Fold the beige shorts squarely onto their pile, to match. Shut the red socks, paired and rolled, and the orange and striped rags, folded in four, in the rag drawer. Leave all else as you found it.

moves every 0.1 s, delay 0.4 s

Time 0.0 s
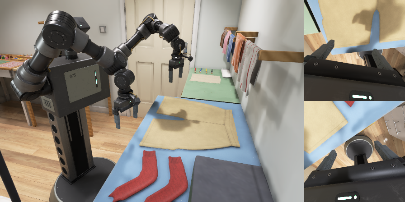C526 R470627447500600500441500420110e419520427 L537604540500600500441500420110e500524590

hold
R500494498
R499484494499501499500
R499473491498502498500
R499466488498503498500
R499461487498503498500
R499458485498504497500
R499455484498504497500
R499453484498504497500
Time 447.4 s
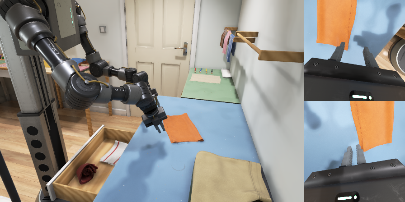C526 R512644456535591523591461514013e441566399 L505643508539587471408539492053e414591557

R490501502 L490501498499501509500e509495493
R495501501498500504500 Le511496505
R499500500 Le514495513
R499500501500500501503 L499500501500500502505e515494514
R493501502498501505503 L494501501499501506500e515492505
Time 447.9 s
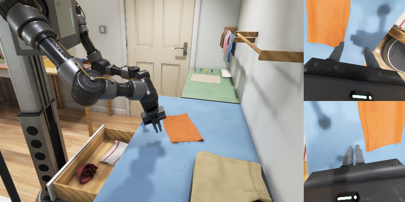C526 R507645457523596517596475514008e446565405 L501644507527591470404526493058e418589556

R488501502495502510503 L489501500499501511508e514491493
R486501503494502513495 L486502499499501513500
R485502502494502513489 L486502499499501513503
R487502503495501511500 L487503499499501512500
R489502502496501509500 L490501498499501510500
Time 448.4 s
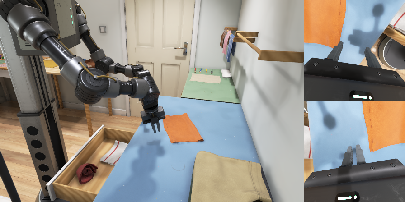C526 R506645457519597515597479514011e447564406 L500644507523592469403522493063e424586560

R494501501 L494501499
hold
R499500500500500501500
hold
hold
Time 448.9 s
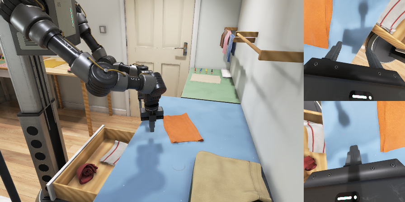C526 R499646458501600506599498512000e453562417 L493645507503594467400502494070e429582554

hold
hold
B504500500
B514500500
B528500500
L503502500500500501500 B542500501
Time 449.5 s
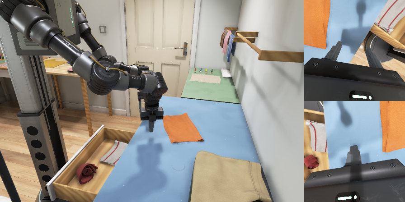C526 R499646458498600506599501512000e454561418 L493645507502594467400500495070e429582554

B552500502
B558500502
B559500501
B554500501
B547500501
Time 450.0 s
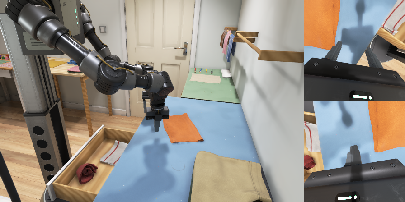C526 R512646458499600506599500512000e471561418 L506645507502594467400500495070e446582554

B536500501
B522500500
hold
hold
hold
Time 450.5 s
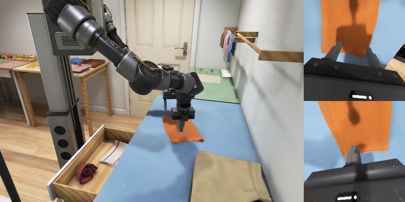C526 R541646460498600506599501512000e498561420 L535645508501594467400499495070e473582555

hold
hold
hold
hold
hold
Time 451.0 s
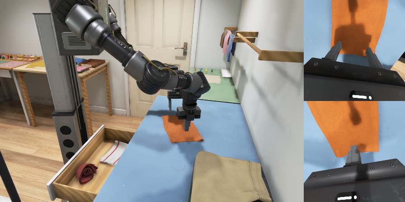C526 R544646460499600506599501513000e500561420 L538645509502594467400500494070e475582555

R498507500 L498507500
R499516500500500499500 L498516500
R499523500 L498522500
R499521499 L498521499500500499500
R499515499499500499500 L498515500
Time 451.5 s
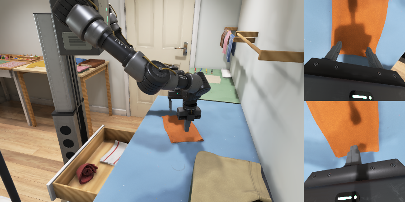C526 R544646460498600506599501512000e500561420 L538645508501594467400500495070e475582555

R499508500 L498509500
R499505501 L499505500
R500505500 L500504500
hold
L500502500
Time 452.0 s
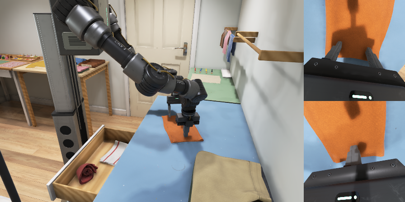C526 R544655459499600505599500512000e498564422 L538654508502595467400500495070e474582558

hold
hold
R499502501501498500500 L495502500500498500500
R498502501501495500500 L490502500500495500500
R497502502500493500500 L485502500500493500500
R496503503500492500500 L483502499500492500500
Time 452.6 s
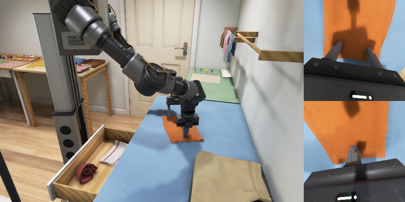C526 R544656460500600505599500513000e498564423 L537655508502594467400500495070e475582558

R496502503500491501500 L481502499501491500500
R495502503500490501500 L479502498500490500500
R495502503500490501500 L478502498500490501500
R495502503501489500500 L478502497500489501500
R495502503501488500500 L477502496501489500500
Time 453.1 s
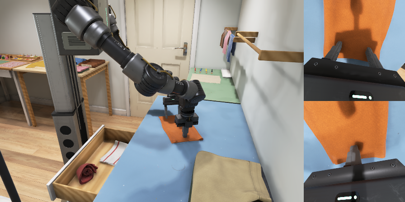C526 R543656460500600505598499522000e498564422 L532655508506594468401501485070e467587558

R495502503500488500500 L476502495500488500500
R494502504500488501500 L475502494500488500500
R494502504500487501500 L475502494500487500500
R494502504501487500500 L475502493500487500500
R494502504501487500500 L475502491500487500500
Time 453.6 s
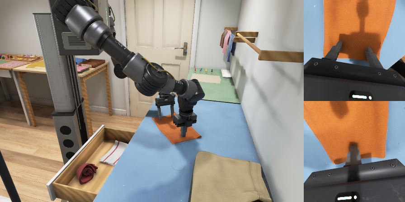C526 R541656462499600505591499541000e498564422 L520655506512595470406500465070e450594558

R494502504500487500500 L475502490500487500500
R494502504500486501500 L476502489501486500500
R494502504500486501500 L477502489500486500500
R494502504500486501500 L477502488500486500500
R494502504500486500500 L478502487500487500500
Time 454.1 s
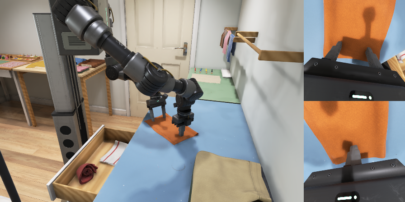C526 R538656463498600504581499558000e499563422 L510655503518594472415500448070e439597560

R494502504500486500500 L478502486500487500500
R494502503501487500500 L480502486500487500500
R494502503501487501500 L481502486501487500500
R495502503500487501500 L483502486501487501500
R495502504500487501500 L484502486500487501500
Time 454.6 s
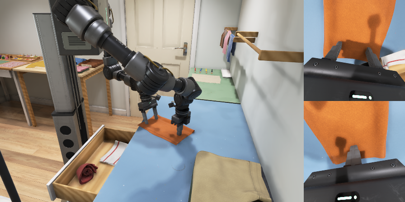C526 R536656465497600503565500576000e499563423 L499655497524594477429500429070e434598566

R495502504500488501500 L486502486500488500500
R494502503500489500500 L486502486501489500500
R495502503500489500500 L488502486501490500500
R495502502500490501500 L489502486500490500500
R495502503501490501500 L491502487500490500500
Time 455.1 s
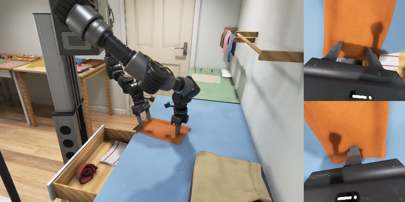C526 R534656467496600502546500589000e500562424 L490655489528594483448500414070e438597566

R495502502501491501500 L491502488500491500500
R496502502500492500500 L493502490501493500500
R497503501500494500500 L494502492501494500500
R497502501500496501500 L496502494
R498502500 L499502497500498501500
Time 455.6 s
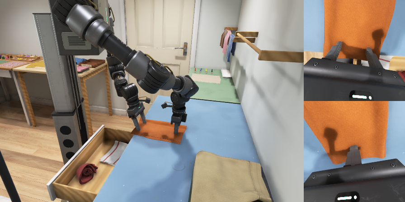C526 R532656468496600502530499595000e500562424 L485655483531594488463500407070e442596561

L500502500
hold
hold
hold
R499494500 L500494500
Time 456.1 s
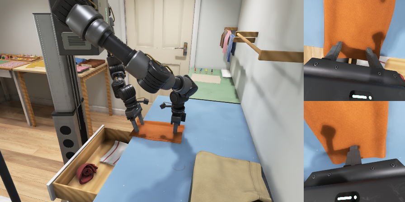C526 R531656469495600501525500597000e501561424 L484655480531595489468500405070e443596558

R499486500 L500485500
R501479500 L500479500
R500478500 L500479501
R499481503502501498500e504491489 L503485505500502499500
R498487505503503497510 L506491510500505497497
R498491507505505496507 L508495513499507496500
R499493509506506495500 L509496514499508495500
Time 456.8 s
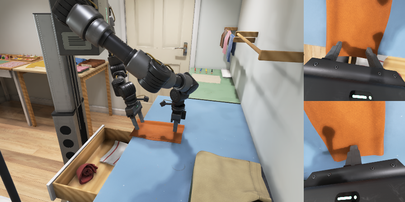C526 R531652469495600502525500597000e501560422 L484650480531595490469500405070e446595559

R498494510506507494500 L510497514499508495500
R497495510506507494505 L511497515500508495500
R497496510507507494500 L512497515500508494500
R498496511508507494506 L512497516500509493496
R498496512508508493500 L512497516500510493500
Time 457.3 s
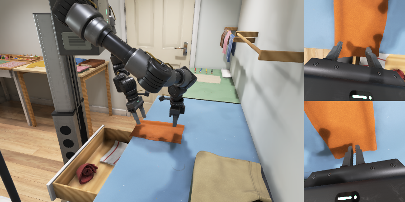C526 R530645472502600509531491595004e500559414 L487645485535593486459501409067e450595568

R498496513508509492500 L513497517501509492500
R496497512508509492500 L514496517502509491500
R497497513509509492505 L514497518502510491497
R498497513509509492500 L514497518502510491500
R497497514509509491503 L514497519503510490500
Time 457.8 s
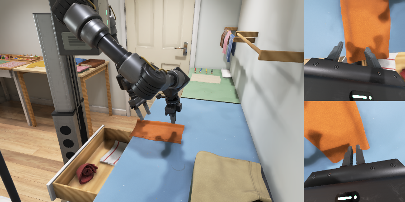C526 R529643477513597519540478589010e495562409 L492644492541589480448506415063e452594577

R496496513509510491500 L515496519504509489500
R496496513510510491503 L515497519504509489496
R497496514510510491500 L515497518505509488500
R497497513510510491503 L515497519506509488500
R497497514510510491500 L515496519507509488500
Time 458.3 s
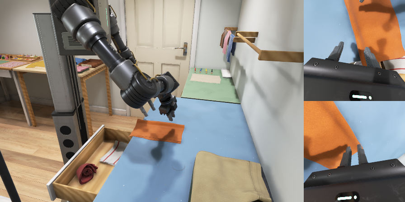C526 R528641484532590529550458576018e485569402 L500642502553581476435520426060e464587591

R497497513510510490503 L514496520507509488496
R497496514510510490500 L513496520508508487500
R496496513509510490500 L513496519508508487500
R496497513509509491500 L513496518509507487500e502498502
R497497512509509491505 L512497518509507487497e493503505
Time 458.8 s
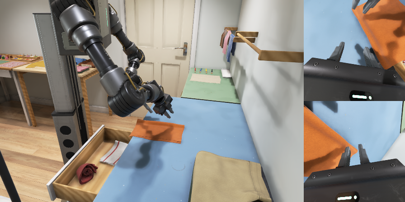C526 R526639490550579537554439558027e474576400 L507640511564572474431540440052e474579596

R498497512509510491500 L511497517510507487500e487507507
R497497511509510491503 L510496516510506487500e485507508
R496497511508509491500 L509496516510505488500e484508507
R497497511508509491500 L509496515510505488497e483508507
R497498510508508492500 L508497514511505488500e483508506
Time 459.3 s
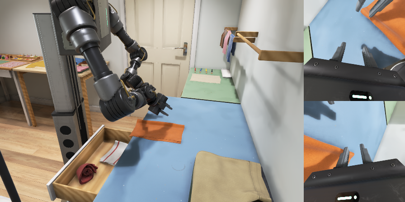C526 R525637496567564538552423538032e466583406 L513638521575560474435563457049e474578598

R497498509507508493504 L508497513511505488500e483507505
R497498508507508493500 L506497512510504489500e483507505
R497498509507507493500 L506497511510503490497e483508504
R497498508506507494500 L505498509510503490500e483508502
R497498507505506495503 L505498508510503490500e484507501
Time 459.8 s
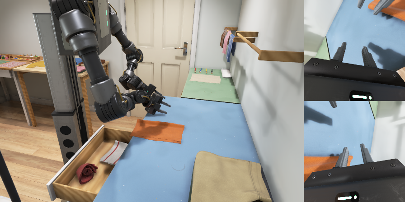C526 R523636501580549535545413519039e458590416 L518636528584548477447581476046e466582602

R497499506505506495500 L503499506509503491500e484507501
R498500505505505495500 L502499505508502493500e485507500
R499500503 L501500503505501496500e490504500
hold
L501500500500500499500
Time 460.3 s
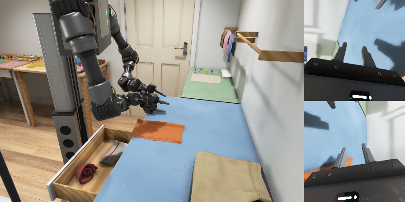C526 R522635505588538530538408506042e452594425 L521635533590538479460591492043e460584603

hold
hold
B498500505
B490500518
B479499536
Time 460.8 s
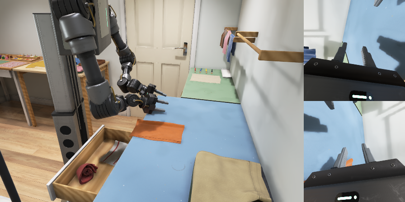C526 R521635506590533528534406500042e450595429 L521635534592533480466594500043e456586603

R497498501 L496498501 B470499551
R495497502 L495498502 B465498559
B464498561
B467498557
L502500499 B474499544
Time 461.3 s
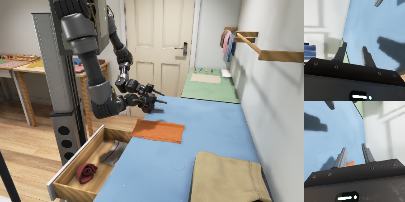C526 R516636514588533535534406502042e449595433 L514636542593533487466594498043e438586606

B484499526
R503502499 L503501499 B493500508
B496500490
B492500474
R501500498 L501500499 B487500460
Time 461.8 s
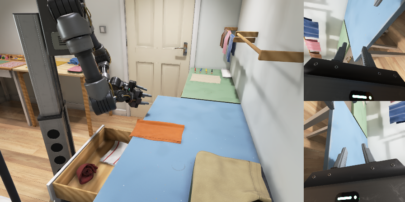C526 R494635533580532551532406509042e446595440 L486635560594533505468594491043e404586609

L498498497 B483501448
B479501438
R499499499 B476501432
R500500500500501500500 B474502426
R500500500 L500500500 B474502424
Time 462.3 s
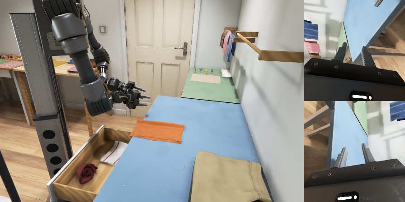C526 R493635523583533545533406507042e434595432 L487635551594533498467594493043e411586604

B475502427
B476501432
B479501439
B482501448
R501500501 B487501461
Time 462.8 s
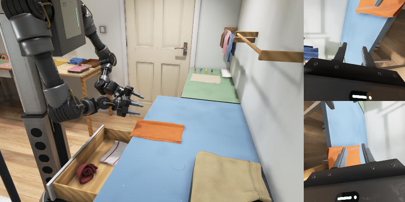C526 R483635495592533523534406498042e408595421 L484635522591533475466594501043e422586594

R501500501 L501500501 B491500476
B496500491
R502500502500499500500 L501501502
hold
hold
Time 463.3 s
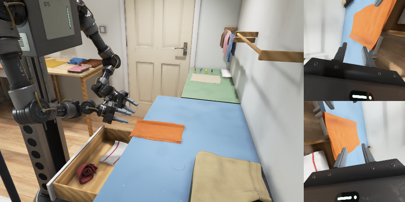C526 R469635472595532503533406491042e380595416 L476635499584533457467594509043e430586582

R499500499
hold
hold
hold
hold
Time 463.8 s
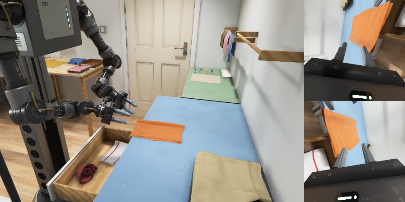C526 R468635471595533503533406491042e378595415 L476635498583533456467594509043e431586581

R499508499 L499508498e492504498
R497516498500500499500 L497516496500500499500e484508496
R496520497499500498500 L496520495499501498500
R497520497 L497519496
R498519498500501499500 L498518497
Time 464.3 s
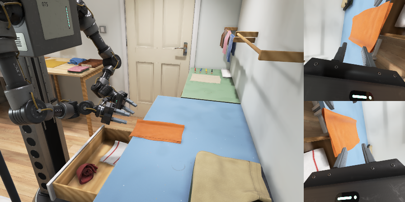C526 R468635471595532503533406491042e378595416 L476635498583533456468594509043e430587581

R499519499500501499500 L499518498500500499500
R499517500 L499517499
R500516500499500499500 L500517500500500498500
R501515500499500498500 L500515499
R501515499 L501515500499500499500
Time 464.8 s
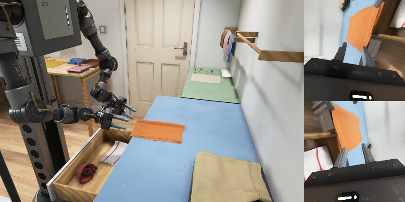C526 R467645470595530502530405491042e376596420 L474645496584531455469595508043e424590577

R502514499500500499500 L502514500499500499500
R502513499500500499500 L502513500500500498500
R501508500
L500503499
hold
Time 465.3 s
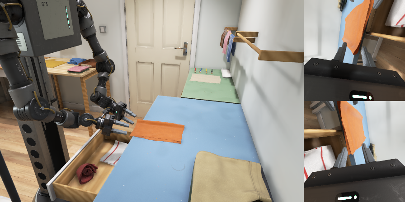C526 R467653469596528501528404492042e376597427 L475653495584528454472596507043e420593571

R500500500
hold
R503500499 L502500500
R506500498 L506500499
R510501497 L510500497
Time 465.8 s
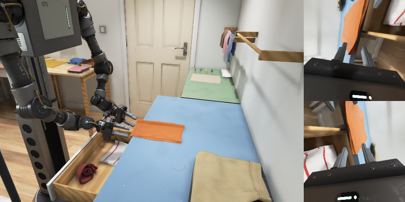C526 R468655469596527501527404492042e376597429 L475656495585527454474596508043e418594569

R511501497 L511500496
R511501497 L511501497500500500497
R510500497 L511501497
R510500497 L511500497
R511500497 L511500496
R508501498 L508500497
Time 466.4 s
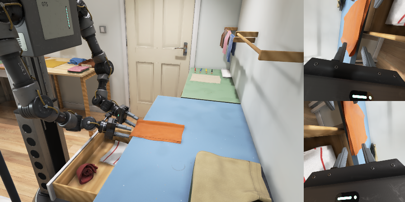C526 R471656468596527501527404492042e379597429 L478656494585527454474596508043e420593568

R504501498 L504500499
hold
hold
R500500500500500500489 L500500500500500500491
hold
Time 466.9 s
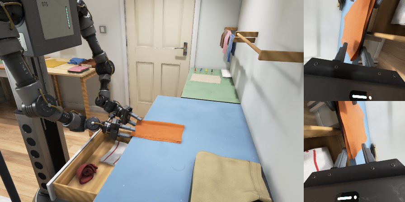C526 R476656467596527501527404492042e382596430 L483656493585527454474596508040e422593566

hold
R501498500
R501498500500500499490 L501499500500500500491
hold
L501498500
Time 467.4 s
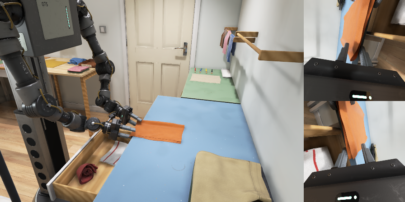C526 R476656467596527502527404492033e382596430 L483656493585527454473596508031e422593566

R502498500500500500492 L501499500499500499491
R501498500
R502497500500500499493 L502498499500500499494
L501498499
R502498500
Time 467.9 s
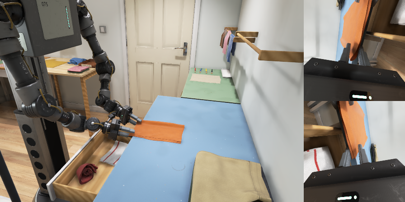C526 R475656467596527502527404492022e381596430 L483656493584528454473596508023e422593567

hold
R502498500499500499495 L502499499499500499495
hold
R503500499500500500500
hold
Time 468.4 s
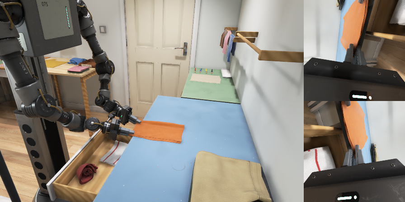C526 R475656467596527502527404492008e381596430 L482656493585528454473596508008e421593567

hold
hold
hold
hold
R500498500 L500497500501500501500
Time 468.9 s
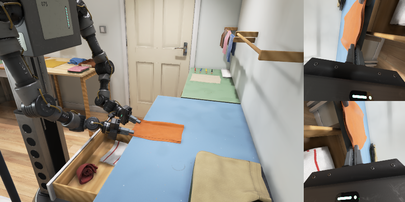C526 R475656467596526501526404492003e381596430 L482656493585527454474596507003e421593567

R499494500500500501500 L499493500e508497508
R498490501500500502500 L498489501e509495511
R497486501 L497486501500500501500e509495511
R497482501501500502500e502498481 L498483501500500502500
R499480500501500503500 L499481499501500503500
R502477499501500503500 L501478499501500504500
R503475499501500503500 L502474499501500504500
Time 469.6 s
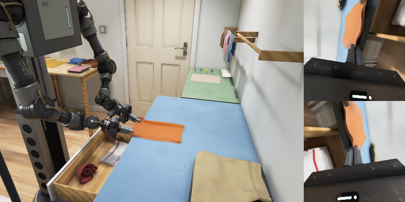C526 R475653467596528501528404492003e381596427 L482653493584528454472596508003e424592569

R502472499501500503500 L502472500501500503500
R502469500501500503500 L502469500501500503500
R502467500501500503500 L502467499501500503500
R502466499501500503500 L502466499501500503500e515489511
R502465500501500503500e508495487 L503465499500500503500e515489509
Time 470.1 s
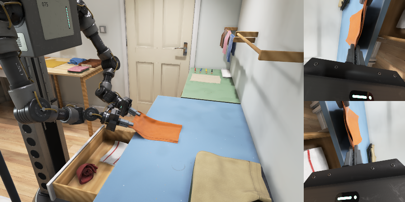C526 R475642467594533502533406491003e382595417 L482642493583534455467594509003e429588577

R502465499501500503500 L503465499500500503500e514489507
R502465498501500502500 L502465498500500502500
R502465497501500502500 L501465497501500502500
R501464495501500502500 L501464494
R501463492 L501464492501500502500
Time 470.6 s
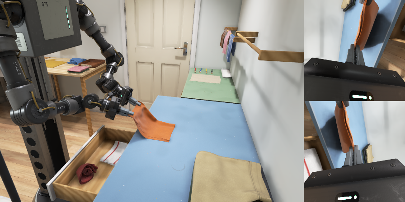C526 R476624467592539502539408489003e385592409 L483624493580539456461592511003e437582583

R500466490500500502500 L499466489500500502500e492508490
R500469489 L499469488500500502500e482515487
R498474488501500502500e495502501 L497475488e478518483
R497480486 L497479486500500501500e479517478
R494487482 L494486482e477517471
